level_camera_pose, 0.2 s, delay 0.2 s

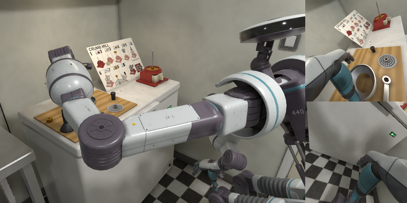R 291 907 795, 0 100 0, -64 0 77, 119, tips 21 -14 152, 30 130 154, 6 130 155. L -347 454 917, 0 100 1, 14 1 -99, 119, tips 22 26 145, 30 -142 146, 6 -143 146. Base. Camera 1428, 0 47 88, 100 -1 0
R573727449500600500436500577119t500500500i500500500m500500500 L413614479500600501514501401119t500500500i500500500m500500500 B500500500

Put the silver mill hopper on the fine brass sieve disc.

L413621479501600501514501401119i500499500m500500501
